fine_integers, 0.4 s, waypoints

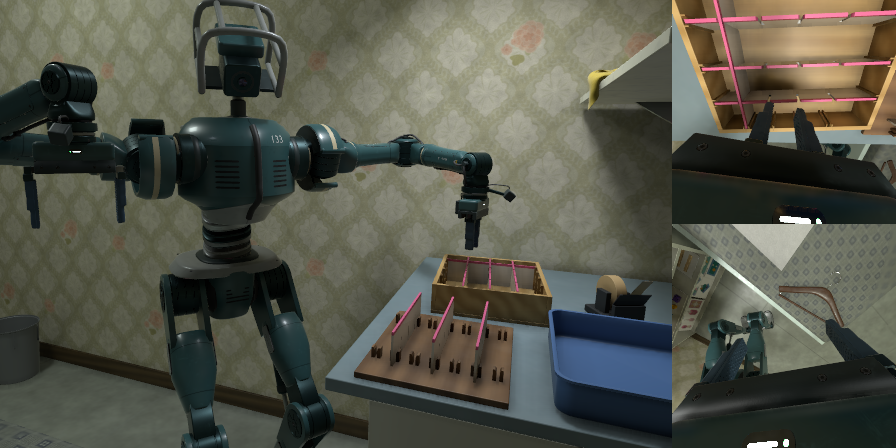R 307 -370 1049, 0 0 -100, 0 -100 0, 110. L 320 529 918, 1 0 -100, 43 -90 0, 30. Base. Camera 1161 -403 1180, -84 51 -18, 52 86 2
30693,-36982,104856,31408,-2,4,11000,32031,52923,91776,-30598,-6972,-117,2976,0,0,0

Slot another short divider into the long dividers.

30707,-36977,104852,31413,-1,3,11000,37419,41419,91718,-31467,778,82,2976,-10,7,2
